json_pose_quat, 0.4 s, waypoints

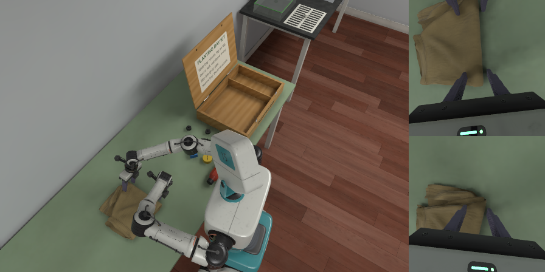R 660 -17 34, 18 19 -96, -14 -97 -22, 61. L 475 16 33, 24 15 -96, -13 -97 -19, 60. Base. Camera -30 551 1621, 22 -54 -81, -92 -38 0
{"right": {"position": [0.660, -0.017, 0.034], "rotation": [0.102, -0.988, 0.081, -0.085], "gripper": 0.061}, "left": {"position": [0.475, 0.016, 0.033], "rotation": [0.087, -0.986, 0.077, -0.117], "gripper": 0.060}, "base": [0.000, 0.000, 0.000]}

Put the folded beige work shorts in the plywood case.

{"right": {"position": [0.661, -0.017, 0.027]}, "left": {"position": [0.475, 0.016, 0.025], "rotation": [0.087, -0.986, 0.078, -0.117]}}
